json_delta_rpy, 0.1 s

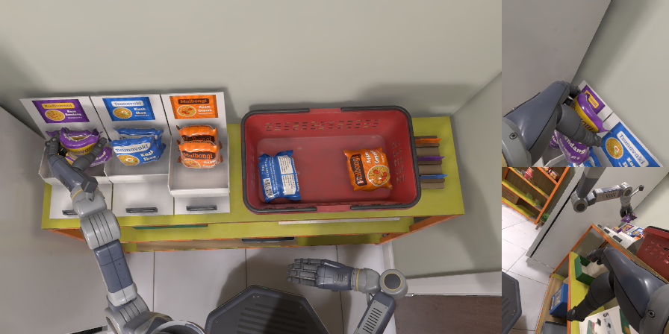R 288 -47 726, -3 50 -87, -6 87 50, 96, tips 16 -18 120, 21 111 121, 4 112 123, -12 112 119, -28 110 98. L 472 563 1063, 92 8 -38, 3 -99 -15, 72, tips 16 8 124, 20 -77 126, 4 -81 125, -13 -75 122, -28 -75 109. Base. Camera 221 106 2061, 26 5 -96, 21 -98 0

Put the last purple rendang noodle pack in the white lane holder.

{"left": {"position": {"x": -5.3, "y": 17.6, "z": -4.1}, "rotation": {"roll": -1.8, "pitch": -2.8, "yaw": 2.6}, "grip": 0.59}}
